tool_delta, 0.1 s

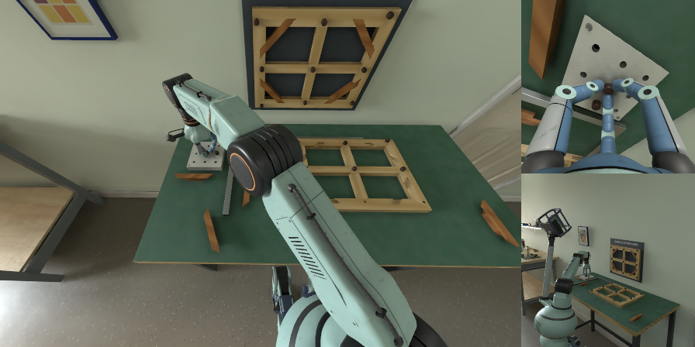R -216 523 455, 0 100 0, 1 0 100, 15, tips 0 -16 147, 13 7 147, -14 8 147. Base. Camera 560, 0 83 55, 100 0 0

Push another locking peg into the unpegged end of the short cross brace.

R500500501500500500485t500505498i493496497m507496497 B500500500
